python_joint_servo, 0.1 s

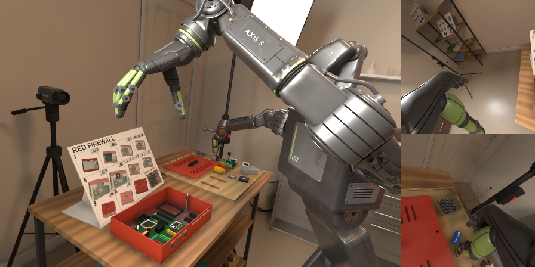R joints 103 116 -121 73 51 -55 76, 112 -818 68, 0 0 -100, -16 -99 0, 26, tips 14 19 125, 15 75 126, 7 44 74, -10 40 66, -22 40 59. L joints 111 23 -70 72 71 -98 45, 578 120 478, 0 0 -100, -100 0 0, 96, tips 15 12 123, 21 -106 124, 4 -106 125, -13 -107 122, -28 -104 102. Torso joints 443. Base. Camera 610 605 568, -26 -93 -25, -97 24 11
right.servo_j([1.794, 2.029, -2.104, 1.275, 0.898, -0.955, 1.328])
right.gripper.move(0.026)
right.move_thumb(0.014, 0.019, 0.125)
right.move_index(0.015, 0.075, 0.126)
right.move_middle(0.007, 0.044, 0.074)
right.move_ring(-0.010, 0.040, 0.066)
right.move_little(-0.022, 0.040, 0.059)
left.servo_j([1.932, 0.408, -1.213, 1.254, 1.245, -1.712, 0.777])
left.gripper.move(0.096)
left.move_thumb(0.015, 0.012, 0.123)
left.move_index(0.021, -0.106, 0.124)
left.move_middle(0.004, -0.106, 0.125)
left.move_ring(-0.013, -0.107, 0.122)
left.move_little(-0.028, -0.104, 0.102)
torso.move(0.443)
base.move(0.000, 0.000, 0.000)

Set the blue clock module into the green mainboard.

right.servo_j([1.815, 2.008, -2.173, 1.244, 0.900, -0.919, 1.361])
right.move_thumb(0.015, 0.019, 0.125)
right.move_middle(0.007, 0.043, 0.073)
right.move_ring(-0.010, 0.040, 0.065)
right.move_little(-0.021, 0.040, 0.059)
